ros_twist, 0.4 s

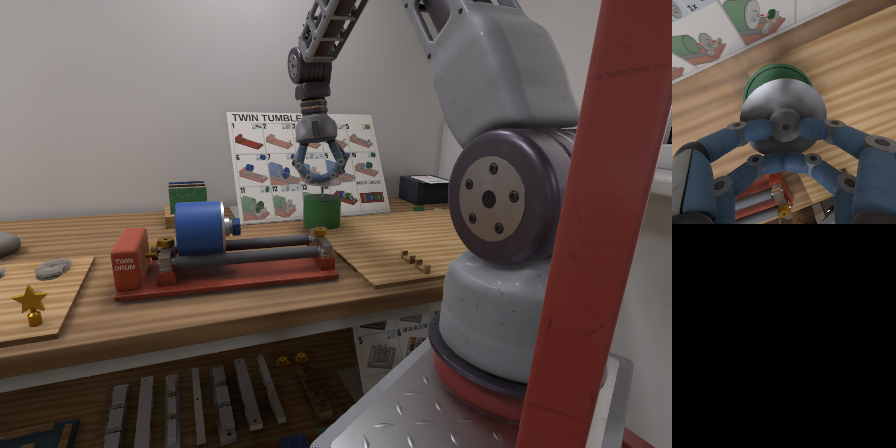R 800 -270 121, -14 -3 -99, -76 -64 12, 23, tips 18 -17 131, 18 22 131, -18 6 131, -18 -6 131. Base. Camera 205 420 290, 60 -75 -28, -78 -63 3

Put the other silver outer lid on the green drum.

twist: {linear: {x: 0.014, y: -0.014, z: -0.009}, angular: {x: 0.00, y: 0.00, z: 0.00}}
gripper: {position: 0.009}
thumb: {thumb_x: 0.000, thumb_y: 0.000, thumb_z: 0.000}
index: {index_x: 0.000, index_y: 0.000, index_z: 0.000}
middle: {middle_x: 0.000, middle_y: 0.000, middle_z: 0.000}
ring: {ring_x: 0.000, ring_y: 0.000, ring_z: 0.000}
cmd_vel: {linear: {x: 0.000, y: 0.000}, angular: {z: 0.000}}
